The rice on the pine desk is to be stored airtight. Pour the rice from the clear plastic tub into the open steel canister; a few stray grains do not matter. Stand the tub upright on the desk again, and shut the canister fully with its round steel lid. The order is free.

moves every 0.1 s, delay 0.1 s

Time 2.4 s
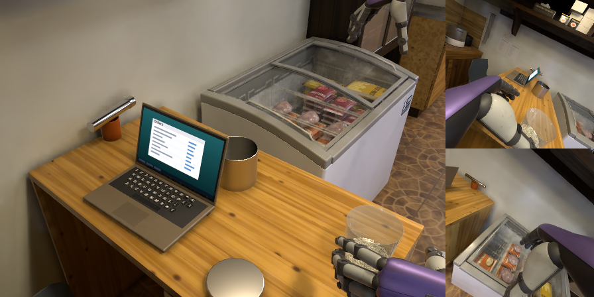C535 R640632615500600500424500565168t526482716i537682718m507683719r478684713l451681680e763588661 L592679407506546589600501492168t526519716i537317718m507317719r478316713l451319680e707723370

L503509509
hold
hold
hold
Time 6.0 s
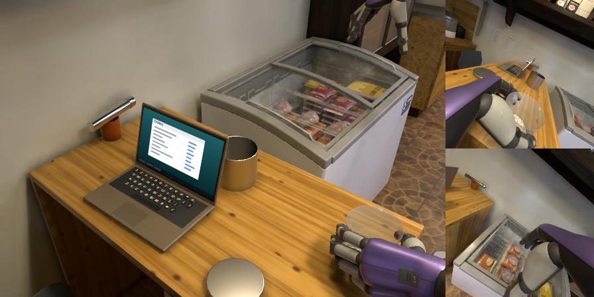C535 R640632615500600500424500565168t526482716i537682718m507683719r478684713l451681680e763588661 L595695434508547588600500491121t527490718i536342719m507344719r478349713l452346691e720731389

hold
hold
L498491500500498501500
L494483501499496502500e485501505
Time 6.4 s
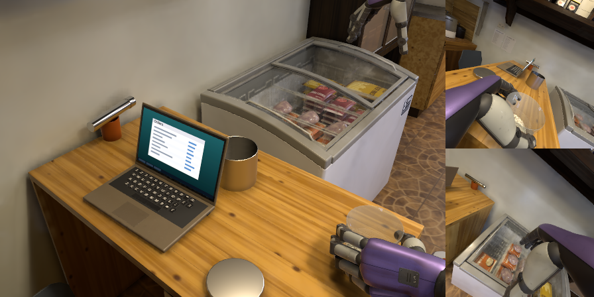C535 R639632615500600500424500565168t526482716i537682718m507683719r478684713l451681680e763588661 L595695435508547588600500491121t527490718i536342719m507344719r478349713l452346691e719731389

L488481504497492503500e484503509
L481483506496489505500e487504514
L477486508495487506500e489505520
L476487508494485507500e490506524
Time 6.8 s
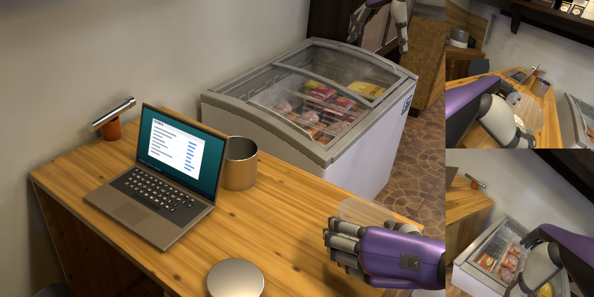C535 R640632615500600500424500565168t526482716i537682718m507683719r478684713l451681680e763588661 L587688437493552585600505505121t527490718i536342719m507344719r478349713l452346691e716732392

L477488509494484507500
L478488510493484507500e494504517
L478488511492485507500e497499499
L479488511492485507500e495497490
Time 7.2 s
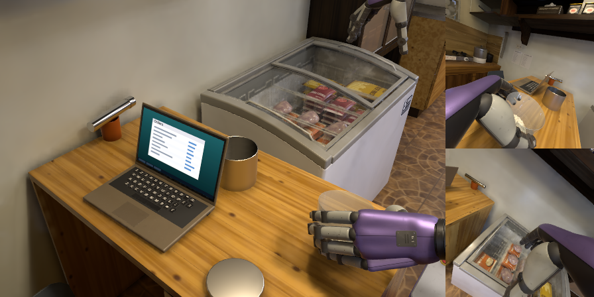C535 R639633615500600500424500565168t526482716i537682718m507683719r478684713l451681680e763588661 L574684440470560575595515527121t527490718i536342719m507344719r478349713l452346691e715734399

L481489512492486507500e489498495
L482490515491486506500e481500507
L482490517491487505500e473503522
L482489518491487505500e466502524
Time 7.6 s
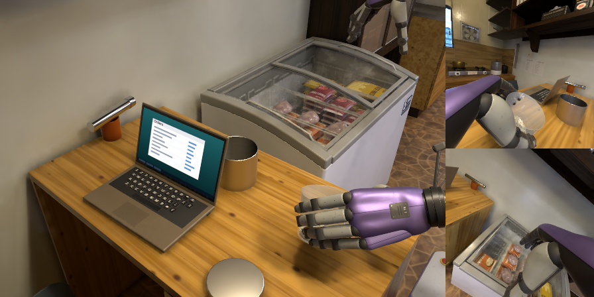C535 R639632615500600500424500565168t526482716i537682718m507683719r478684713l451681680e763588661 L563681445450566556585527545121t527490718i536342719m507344719r478349713l452346691e711733396

L483490520491487504500t500465498r500504500e461498518
L483490521490488502500e457497526
L483490523490489501500e455496538
L483490525490489500500e455495543
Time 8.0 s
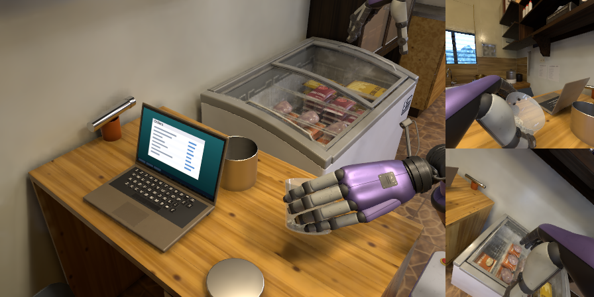C535 R640632615500600500424500565168t526482716i537682718m507683719r478684713l451681680e763588661 L553677453435571528569540560121t527490718i536342719m507344719r478349713l452346691e694733412

L484491526490489499500e455492545
L484491528490489498500e456488546
L484490530490490498500e457485547
L484490531490490497500e458482548
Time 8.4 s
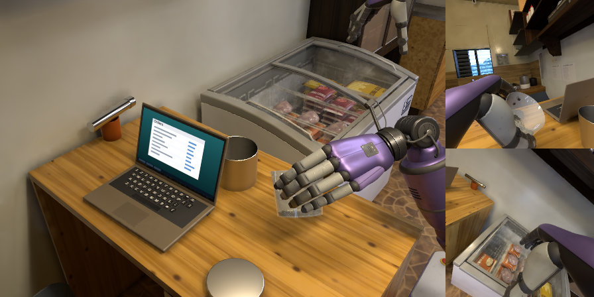C535 R639632615500600500424500565168t526482716i537682718m507683719r478684713l451681680e763588661 L547674461432573504556549567121t527490718i536342719m507344719r478349713l452346691e682731427

L485491531491489496500e460479549
L484490532491489496500e463475550
R497503501 L496504504500503499500t502464498i500522500m500512499r500505500
R499504503 L494506505
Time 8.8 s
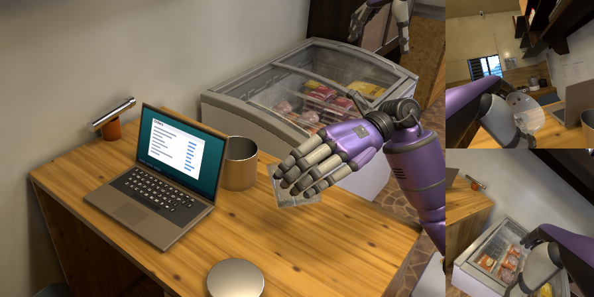C535 R639632614499600500424499565168t526481716i537682718m507683719r478684713l451681680e763588661 L545671465433574491550554568121t527490718i536343719m507344719r478349713l452346691e672727439

hold
R502497499 L496502505500501500500
R502498498 L496503505
hold
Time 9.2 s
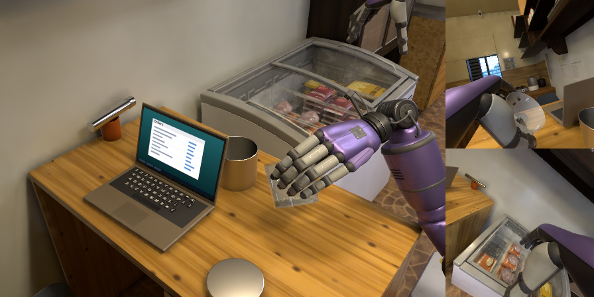C535 R640633615500600500424500565168t526481716i537682718m507683719r478684713l451681680e763589662 L544672466433574491550554568121t528490718i536343719m507344719r478350713l452346691e672727439

L500500502t500464498r500503500
R501499500
hold
Lt499464498r501504500
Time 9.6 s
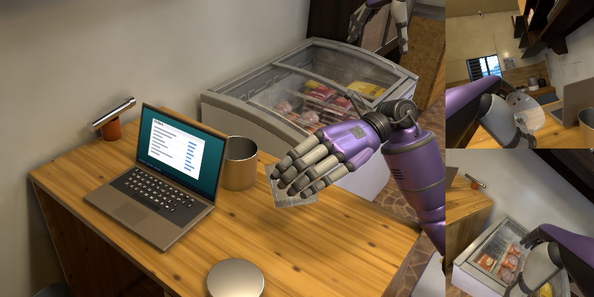C535 R640633615500600500424500565168t526481716i537682718m507683719r478684713l451681680e763589662 L544672466433574491550554568121t528490718i536343719m507344719r478350713l452346691e672727439

L500500500
L502497499
L504495497
L505492496
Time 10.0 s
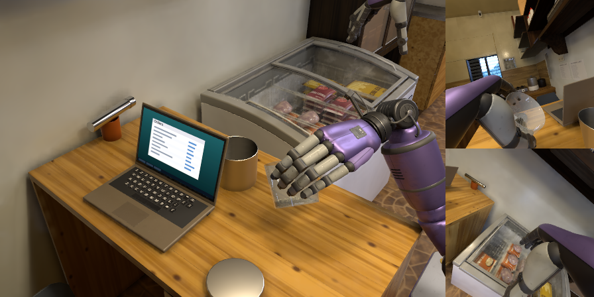C535 R639633615500600500424500565168t526481716i537682718m507683719r478684713l451681680e763589662 L545671466433574491550554568121t527490718i536343719m507344719r478350713l452346691e672727439

L505493496
hold
hold
hold
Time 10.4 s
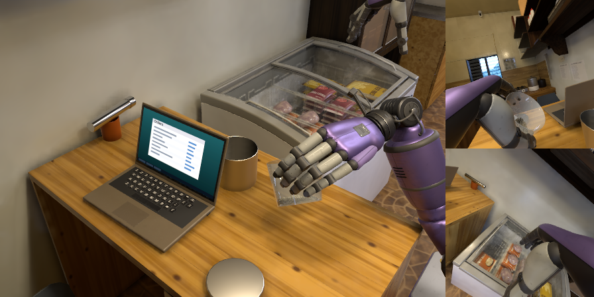C535 R640633615500600500424500565168t526481716i537682718m507683719r478684713l451681680e763589662 L546669465433574492551553568121t527490718i536343719m507344719r478350713l452346691e672727439

hold
L502498499
R502497498e494510498 L502499499
R501495498e492517498
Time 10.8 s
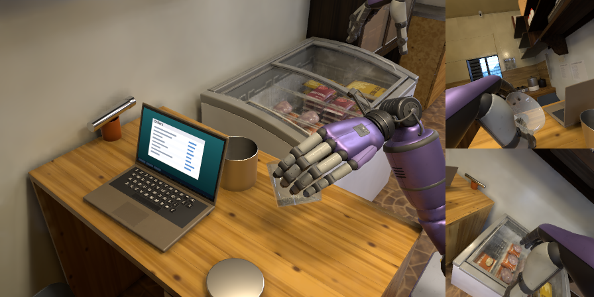C535 R640633615500600500424500565168t526481716i537682718m507683719r478684713l451681680e763589662 L546669465433574491550554568121t527490718i536343719m507344719r478350713l452346691e672727439

R501492498e490518497 Le502493501
R501489498e489515495 Le504491499
R501485498e490511495 Le506488498
R501484498e490508494 Le508487497
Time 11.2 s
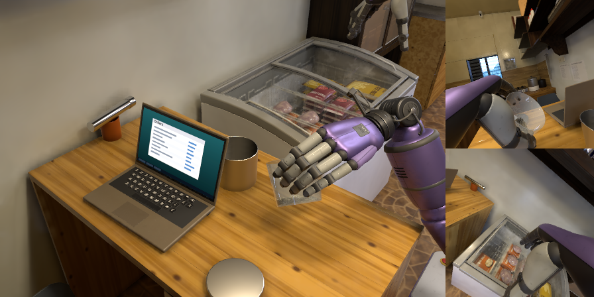C535 R640629615500600500424500565168t526481716i537682718m507683719r478684713l451681680e761593661 L546669465433574491550554568121t527490718i536343719m507344719r478350713l452346691e674725438

R501482499e491505494 Le509485497
R501481499e491503493 Le510484497
R501480498e491501493 Le509483497
R501480498e491500493 Le508483497
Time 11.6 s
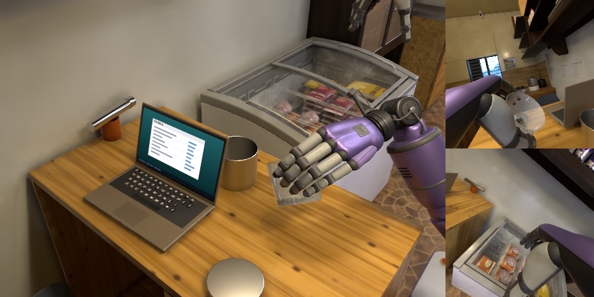C535 R639620615499600500424500565168t526481716i537682718m507683719r478684713l451681680e758593659 L546669465433574491550554568121t527490718i536343719m507344719r478350713l452346691e679719434

R501481499e492501493 Le507483498
R501482500e492501492 Le506483499
R501484499e492502492 Le504484500
R502486498e492503492 L501498499e502486501
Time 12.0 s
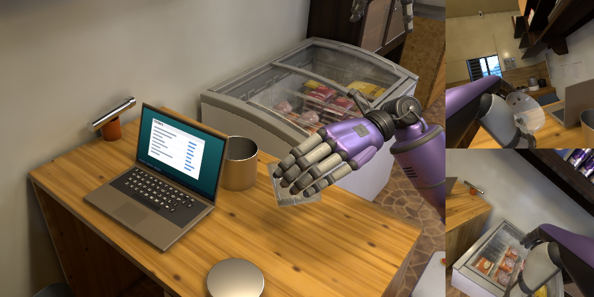C535 R639612616500600500424500565168t526481716i537682718m507683719r478684713l451681680e756592657 L546670465433574491550554568121t527490718i536343719m507344719r478350713l452346691e685712431

R501488498e492506492 L501498499e500488502
R501492498e492508492 Le498491503
R501495499e493512492
Re494513493
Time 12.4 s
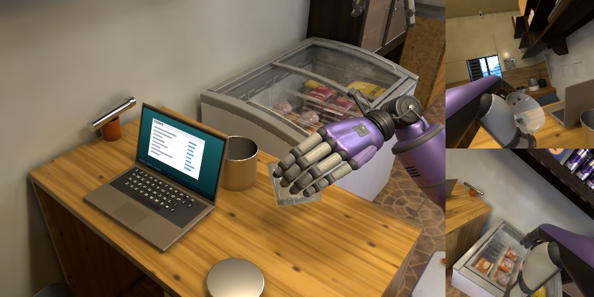C535 R639608615500600500424500565168t526481716i537682718m507683719r478684713l451681680e752594653 L546669465433574491550554568121t527490718i536343719m507344719r478350713l452346691e688708429

hold
R501500498
hold
hold
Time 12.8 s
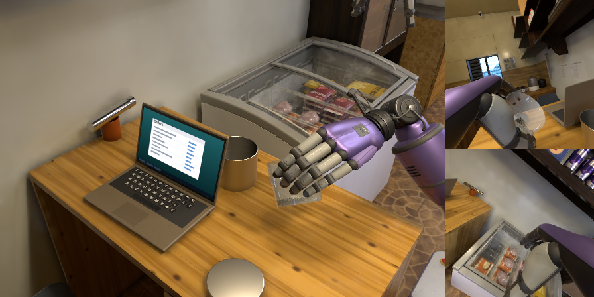C535 R639608615500600500424500565168t526481716i537682718m507683719r478684713l451681680e752596652 L546669465433574491550554568121t527490718i536343719m507344719r478350713l452346691e688708429

L498497510497497499500e476493514
L494495523495492498500e458486525
R500499500 L489494533492488496500e452479547
L485493538491487495500e455474564
